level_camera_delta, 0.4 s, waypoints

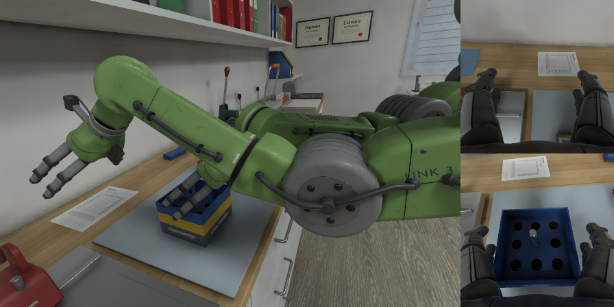R -112 285 476, -64 69 33, 47 1 88, 126, tips 18 -84 140, 18 85 140, -18 84 142, -18 -83 142. L -329 180 423, -70 64 31, 41 0 91, 126, tips 18 74 147, 18 -74 147, -18 -74 147, -18 74 147. Base. Camera 389, -3 37 93, 100 7 0

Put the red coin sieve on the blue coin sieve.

R510447567500501499500t500499499i500501499m500502499r500499499 L501499500500500500500 B500500500
